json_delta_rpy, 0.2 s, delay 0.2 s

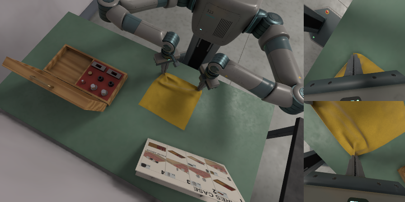R 443 -156 34, 0 -1 -100, 71 -70 0, 3. L 444 84 34, 0 1 -100, 71 71 1, 2. Base. Camera 940 -21 900, -32 -12 -94, -46 89 4

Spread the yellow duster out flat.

{"right": {"position": {"x": -0.9, "y": 0.0, "z": -0.6}, "grip": 0.00}, "left": {"position": {"x": -0.5, "y": 0.2, "z": -0.4}, "grip": 0.00}}
